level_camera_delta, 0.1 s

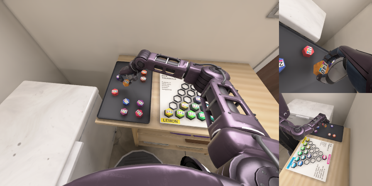R -77 460 403, 0 100 1, -91 -1 41, 31, tips 12 17 105, 20 60 106, 5 60 105, -8 34 50, -18 33 45. Base. Camera 1385, 0 82 57, 100 0 0

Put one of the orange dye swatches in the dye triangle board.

R556500474499493499485t501515497i499493498m500494498r500500499l500501499 B500500500
